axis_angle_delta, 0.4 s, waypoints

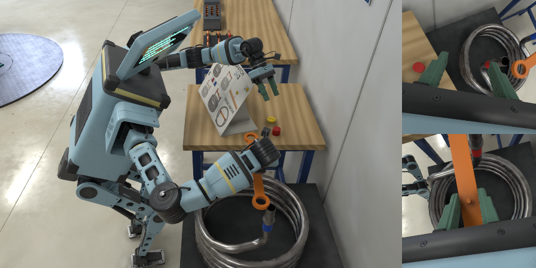R 459 -440 199, 16 56 -81, 97 -26 1, 29. L 629 -158 276, 24 -60 -76, -81 -56 17, 66. Base. Camera 90 -1197 1027, 17 75 -64, 97 -24 -2

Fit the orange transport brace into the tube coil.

right position: 3.5 -0.3 -1.5; rotation: 0.65 -0.76 0.00 0.5; gripper: 0.1
left position: 0.0 0.0 0.0
